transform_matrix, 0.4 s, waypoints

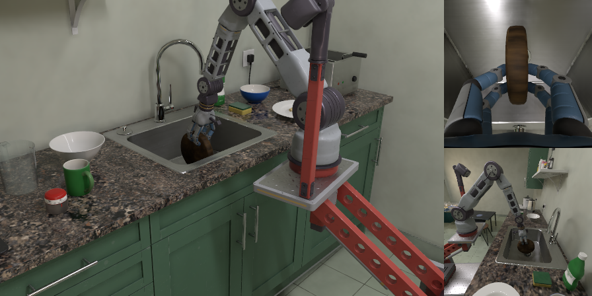R 785 -71 159, 26 -4 -97, 14 99 0, 24, tips 19 -21 146, 18 19 146, -18 19 146, -18 -21 146. Camera -332 1301 900, 54 -74 -40, -81 -59 1
matrix: -0.957 0.135 0.258 0.785 0.130 0.991 -0.036 -0.071 -0.261 0.000 -0.965 0.159; gripper: 0.024; thumb: 0.019 -0.021 0.146; index: 0.018 0.019 0.146; middle: -0.018 0.019 0.146; ring: -0.018 -0.021 0.146

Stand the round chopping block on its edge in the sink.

matrix: -0.956 0.135 0.262 0.785 0.130 0.991 -0.036 -0.071 -0.264 -0.001 -0.964 0.150; gripper: 0.009; thumb: 0.018 0.007 0.132; index: 0.018 -0.019 0.124; middle: -0.018 -0.020 0.124; ring: -0.018 0.019 0.124
